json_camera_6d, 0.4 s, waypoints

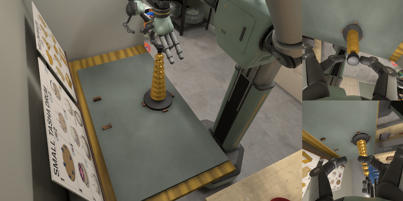R -66 -334 1013, 9 96 28, 99 -12 10, 24, tips 0 -22 129, 23 102 129, 0 20 130, -23 102 129. L 36 -209 836, 0 67 74, -61 -59 53, 32, tips 0 26 129, 23 -100 132, 0 -24 131, -23 -101 130. Base. Camera 1680, 0 -67 -74
{"right": {"position": [-0.066, -0.334, 1.013], "rotation": [-0.127, -0.264, 0.956, 0.988, -0.119, 0.098], "gripper": 0.024, "thumb": [0.000, -0.022, 0.129], "index": [0.023, 0.102, 0.129], "middle": [0.000, 0.020, 0.130], "ring": [-0.023, 0.102, 0.129]}, "left": {"position": [0.036, -0.209, 0.836], "rotation": [-0.795, 0.447, -0.410, -0.606, -0.590, 0.533], "gripper": 0.032, "thumb": [0.000, 0.026, 0.129], "index": [0.023, -0.100, 0.132], "middle": [0.000, -0.024, 0.131], "ring": [-0.023, -0.101, 0.130]}, "base": [0.000, 0.000, 0.000]}

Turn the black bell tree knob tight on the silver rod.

{"right": {"position": [-0.066, -0.334, 1.012], "rotation": [-0.127, -0.264, 0.956, 0.988, -0.119, 0.098], "gripper": 0.025, "thumb": [0.000, -0.022, 0.129], "index": [0.023, 0.103, 0.129], "middle": [0.000, 0.020, 0.130], "ring": [-0.023, 0.102, 0.129]}, "left": {"position": [0.036, -0.211, 0.837], "rotation": [-0.021, 0.738, -0.675, -1.000, -0.017, 0.012], "gripper": 0.032, "thumb": [0.000, 0.025, 0.128], "index": [0.023, -0.104, 0.129], "middle": [0.000, -0.024, 0.131], "ring": [-0.023, -0.102, 0.130]}, "base": [0.000, 0.000, 0.000]}
